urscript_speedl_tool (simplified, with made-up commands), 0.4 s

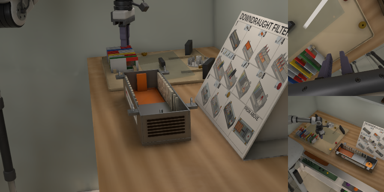R -87 294 1569, -3 100 2, -28 1 -96, 20. Base. Camera 1232, -2 30 95, 100 6 0

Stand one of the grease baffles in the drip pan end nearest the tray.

speedl(in_tool([-0.083, -0.168, 0.045, -0.03, 0.08, -0.86]), a=5)
rq_move(209)
set_base([0.000, 0.000, 0.000])
